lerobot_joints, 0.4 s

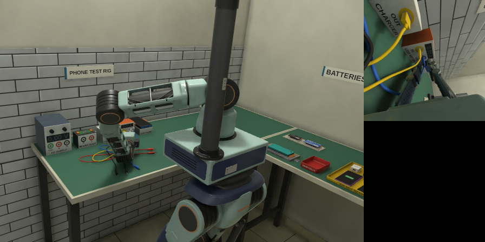R joints -57 99 -37 94 -90 49 99, 624 -29 51, 80 -60 -5, 7 1 100, 21. Torso joints 399. Base. Camera -620 714 657, 71 -61 -34, -63 -77 8
{"j1.pos": -56.9, "j2.pos": 98.5, "j3.pos": -37.3, "j4.pos": 94.3, "j5.pos": -89.5, "j6.pos": 49.3, "j7.pos": 98.6, "grip.pos": 16, "t1.pos": 398.6, "forward.pos": 0.0, "left.pos": 0.0, "turn_left.pos": 0.0}

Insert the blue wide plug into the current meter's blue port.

{"j1.pos": -59.6, "j2.pos": 91.4, "j3.pos": -33.6, "j4.pos": 102.4, "j5.pos": -81.9, "j6.pos": 51.3, "j7.pos": 102.8, "grip.pos": 16, "t1.pos": 398.6, "forward.pos": 0.0, "left.pos": 0.0, "turn_left.pos": 0.0}
